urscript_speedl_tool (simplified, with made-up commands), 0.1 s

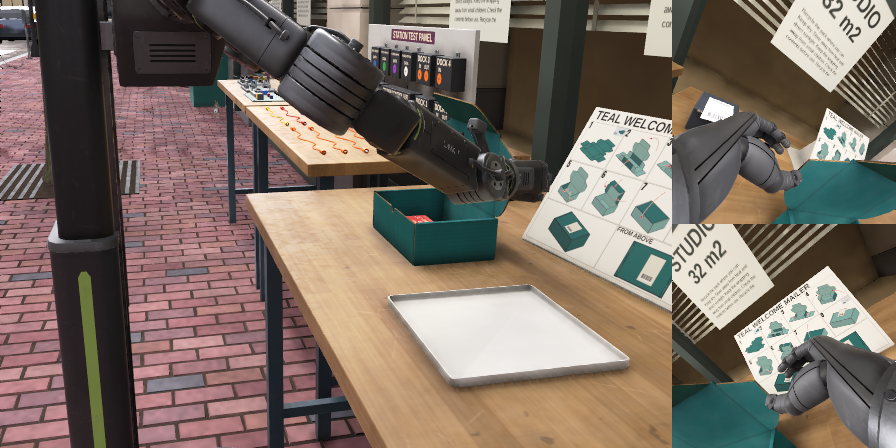R 304 244 1125, 5 21 98, 100 0 -5, 32, tips 13 17 105, 17 61 106, 3 62 106, -11 62 102, -23 64 92. L 213 242 1554, 42 21 -88, -90 0 -43, 31, tips 12 -18 104, 18 -62 105, 4 -61 106, -11 -62 102, -23 -63 92. Base. Camera 1236, 0 29 96, 100 -1 0

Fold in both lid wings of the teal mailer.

right: speedl(in_tool([0.003, 0.001, 0.056, 0.00, 0.00, 0.00]), a=5)
right: rq_move(190)
right: set_thumb([0.000, 0.010, 0.000])
right: set_index([0.000, 0.000, 0.000])
right: set_middle([0.000, -0.010, 0.000])
right: set_ring([0.000, -0.010, 0.000])
right: set_little([0.000, 0.000, 0.000])
left: speedl(in_tool([0.002, 0.004, 0.057, 0.08, 0.00, -0.03]), a=5)
left: rq_move(184)
left: set_thumb([0.000, 0.000, 0.000])
left: set_index([0.000, 0.010, 0.000])
left: set_middle([0.000, 0.010, 0.000])
left: set_ring([0.000, 0.000, 0.000])
left: set_little([0.000, 0.000, 0.000])
set_base([0.000, 0.000, 0.00])
